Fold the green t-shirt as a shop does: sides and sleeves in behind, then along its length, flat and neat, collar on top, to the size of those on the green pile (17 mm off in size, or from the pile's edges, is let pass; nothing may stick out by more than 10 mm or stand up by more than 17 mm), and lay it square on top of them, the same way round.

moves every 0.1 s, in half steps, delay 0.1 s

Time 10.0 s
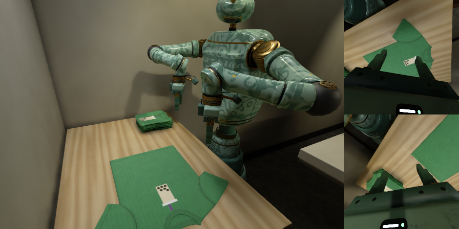C523 R508587476500600500478501403077e474525540 L533586397501600500478501403077e599539370

R473514507500534500500 L491514496498534501500
R474514505500534500495 L493514496500534500495
R474514505500534500500 L492514494500534500500
R474514505500532500495 L492514494500532500495
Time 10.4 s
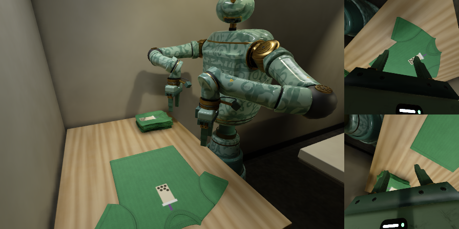C523 R501590477501600500451501413067e474530544 L531590396501600500452501413067e598542371

R472514505499532502500 L491514496501532502500
R473514507499532502495 L491514496499532502495e498522507
R475512507500530500500 L493514498498532501500
R476512504500530500496 L493512496500530500496
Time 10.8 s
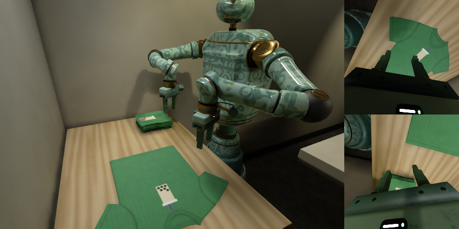C523 R496593478500600500435500424057e474532547 L529592395500600500435500424057e597545372

R478512504500528500500 L493512496500528500500
R478512504500528500496 L493512496500526500496
R481510505500526500500 L493512498500526500500
R481510505498524501500 L495510497498524501500
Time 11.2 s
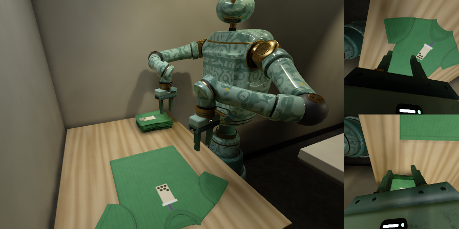C523 R491596479500600500419501441049e474535549 L527595394501600500419501441049e596548373

R483510505498522501500 L495510497499522502500
R485508504501520502495 L495508497501520502495
R486506504501518502500 L495508497500518500500
R486506502500516500500 L495506497500516500500
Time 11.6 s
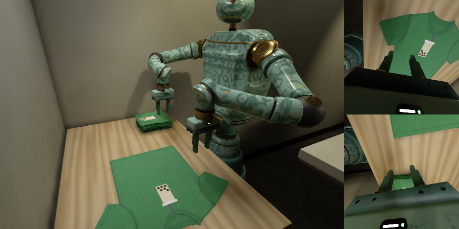C523 R488597480500600500411500454044e474537551 L526597394500600500411500454044e595550374

R490506503500512500500 L498504499500512500500
hold
hold
hold
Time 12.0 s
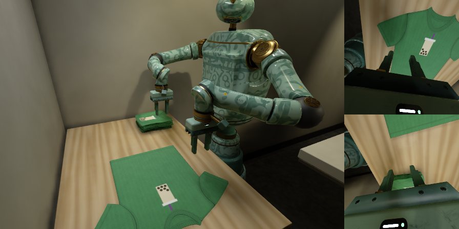C523 R486598480500600500409500459044e474537551 L526598393500600500409500459044e595551374

R500498500
hold
B501501500
B501503500
L500500500 B502505500
B502506500
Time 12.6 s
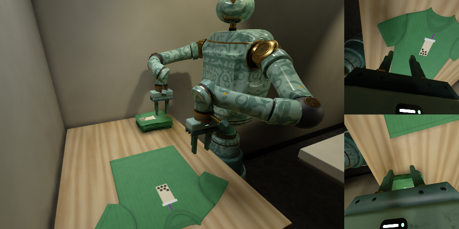C523 R486598479500600500409500459044e474537551 L526598393500600500409500459044e595551374

B503507500
B503508500
B504509500
B504509500
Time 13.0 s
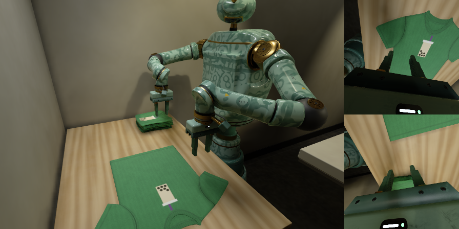C523 R486598476500600500409500459044e474537548 L526598390500600500409500459044e595551371

B504510500
B504510500
B504510500
B504509500
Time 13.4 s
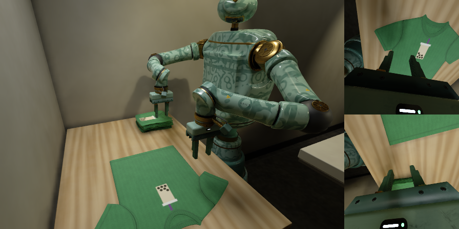C523 R486598472500600500409500459044e475537543 L526598385500600500409500459044e595551366

B503509500
B503508500
B503508500
B503506500
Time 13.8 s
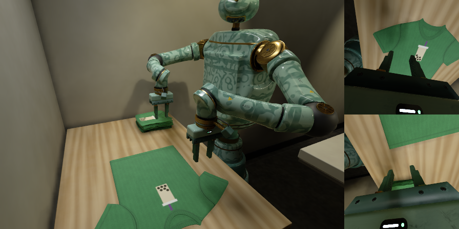C523 R487598468500600500409500459044e475537539 L526598381500600500409500459044e595551362

B502505500
B501503500
hold
hold
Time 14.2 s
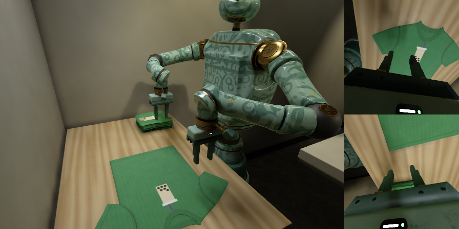C523 R487598466500600500409500459044e475537537 L526598379500600500409500459044e595551360

hold
hold
hold
hold
hold
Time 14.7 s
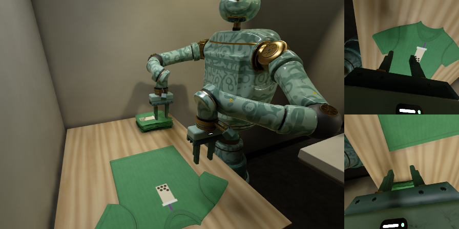C523 R487598466500600500409500459044e475537537 L526598379500600500409500459044e595551360

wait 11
R500508494 L502508493
R501518487 L503518487
R503530481 L503530479
R502536477 L504536476
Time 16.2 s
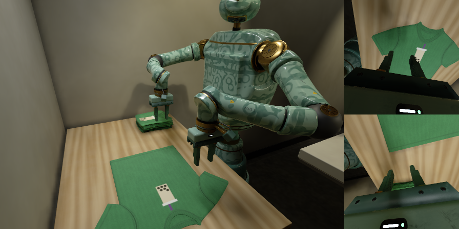C523 R487600464500600500409500459044e475538536 L526600378500600500409500459044e596552360

R502544475 L505544472
R502550475 L505548470
R502554475 L503554472
R502558475 L504556474
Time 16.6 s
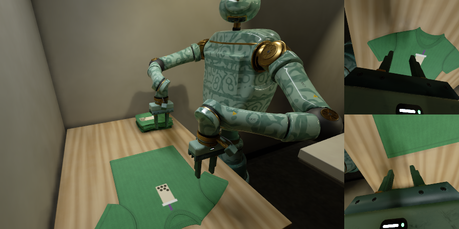C523 R487609459500600500409500459044e477543530 L527609372500600501409501459044e598555362

R503558479 L504558476
R503556481 L505558478
R502554485 L504556483
R501552489 L503550489
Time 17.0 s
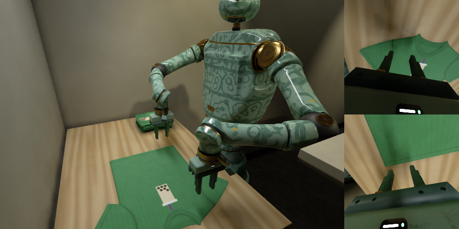C523 R487621454500600500409500459044e481550525 L528621367500600501409501459044e599559364

R498546494 L500544494
R501538496 L501538496498500501500
R501530498 L501530498
R500522500 L500522500
